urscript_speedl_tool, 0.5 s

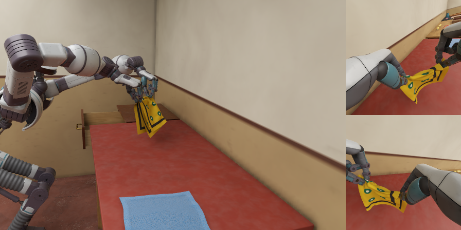R -183 320 1489, 26 93 24, 92 -17 -35, 0, tips 21 48 153, 25 67 154, 9 56 79. L -131 321 1637, 4 94 -35, -92 17 36, 0, tips 22 -49 153, 24 -69 155, 9 -56 80. Base. Camera 1379, 1 26 97, 100 -4 0

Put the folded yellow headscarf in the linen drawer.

speedl(in_tool([0.000, 0.000, 0.000, 0.00, 0.00, 0.00]), a=5) # right
rq_move(255) # right
set_thumb([0.000, 0.000, 0.000]) # right
set_index([0.000, 0.000, 0.000]) # right
set_middle([0.000, 0.000, 0.000]) # right
speedl(in_tool([0.000, 0.001, 0.000, 0.00, 0.00, 0.00]), a=5) # left
rq_move(255) # left
set_thumb([0.000, 0.000, 0.000]) # left
set_index([0.000, 0.000, 0.000]) # left
set_middle([0.000, 0.000, 0.000]) # left
set_base([-0.191, 0.052, 0.498])
